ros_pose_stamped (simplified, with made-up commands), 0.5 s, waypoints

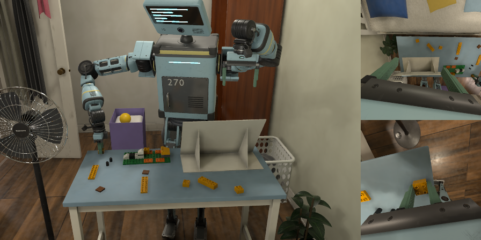R 276 -458 17, 0 0 -100, -97 -23 0, 31. L 530 281 512, 0 0 -100, 0 -100 0, 110. Base. Camera 1725 229 828, -92 -14 -38, -15 99 0
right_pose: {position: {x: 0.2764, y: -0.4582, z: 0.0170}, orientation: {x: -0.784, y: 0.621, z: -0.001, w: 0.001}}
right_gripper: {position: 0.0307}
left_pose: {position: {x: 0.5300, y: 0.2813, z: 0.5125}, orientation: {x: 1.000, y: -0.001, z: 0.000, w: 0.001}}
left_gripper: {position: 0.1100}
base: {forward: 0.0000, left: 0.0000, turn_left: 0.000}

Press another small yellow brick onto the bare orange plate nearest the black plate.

right_pose: {position: {x: 0.2915, y: -0.3954, z: 0.0627}, orientation: {x: -0.786, y: 0.618, z: 0.001, w: 0.000}}
right_gripper: {position: 0.0000}
base: {forward: -0.0001, left: 0.0001, turn_left: 0.000}
